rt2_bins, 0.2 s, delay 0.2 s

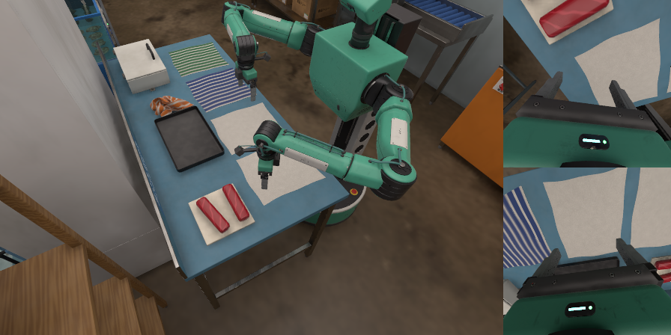R 470 -173 211, 0 0 -100, 0 100 0, 110. L 603 231 158, -1 0 -100, -57 -82 1, 93. Base. Camera 909 715 967, -27 -53 -80, -88 47 -1

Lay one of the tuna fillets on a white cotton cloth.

0 128 128 128 128 128 128 0 142 125 120 128 129 101 51 128 128 128
